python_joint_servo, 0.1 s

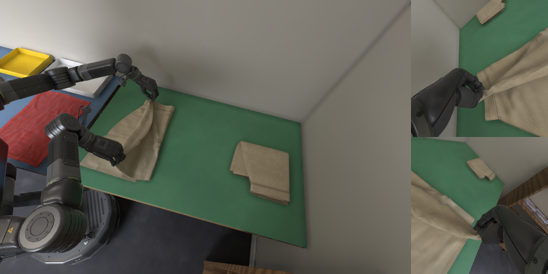R joints 109 22 -94 113 -112 104 -64, 467 -61 163, -1 1 -100, 88 -47 -1, 0, tips 15 54 118, 22 54 125, 3 57 125, -12 50 122, -27 52 110. L joints 73 35 -46 62 66 -69 -13, 680 284 85, -1 0 -100, -89 45 1, 0, tips 16 -51 119, 22 -59 126, 4 -56 125, -12 -50 122, -27 -52 109. Torso joints 216. Base. Camera 596 -490 885, 29 46 -84, 92 -38 11
right.servo_j([1.901, 0.386, -1.635, 1.978, -1.955, 1.807, -1.120])
right.gripper.move(0.000)
right.move_thumb(0.015, 0.054, 0.118)
right.move_index(0.022, 0.054, 0.125)
right.move_middle(0.003, 0.057, 0.125)
right.move_ring(-0.012, 0.050, 0.122)
right.move_little(-0.027, 0.052, 0.110)
left.servo_j([1.280, 0.617, -0.805, 1.075, 1.151, -1.208, -0.224])
left.gripper.move(0.000)
left.move_thumb(0.016, -0.051, 0.119)
left.move_index(0.022, -0.059, 0.126)
left.move_middle(0.004, -0.056, 0.125)
left.move_ring(-0.012, -0.050, 0.122)
left.move_little(-0.027, -0.052, 0.109)
torso.move(0.216)
base.move(0.000, 0.000, 0.000)

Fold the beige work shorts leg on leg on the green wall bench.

right.servo_j([1.901, 0.387, -1.636, 1.978, -1.954, 1.807, -1.120])
right.move_thumb(0.020, 0.077, 0.103)
right.move_index(0.019, 0.032, 0.114)
right.move_middle(0.005, 0.045, 0.120)
left.servo_j([1.280, 0.616, -0.805, 1.073, 1.151, -1.208, -0.225])
left.move_thumb(0.021, -0.078, 0.101)
left.move_index(0.019, -0.032, 0.113)
left.move_middle(0.005, -0.043, 0.119)
